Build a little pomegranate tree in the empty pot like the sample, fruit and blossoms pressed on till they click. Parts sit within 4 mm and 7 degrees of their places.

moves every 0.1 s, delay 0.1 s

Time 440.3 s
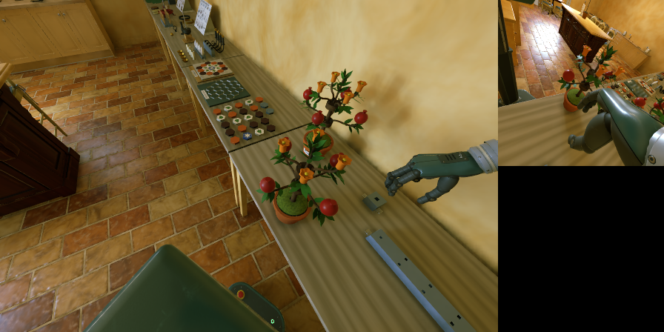C552 R603601306491598485408497539054t515512624i523581626m507582625r490540566l479539560e613578233

done
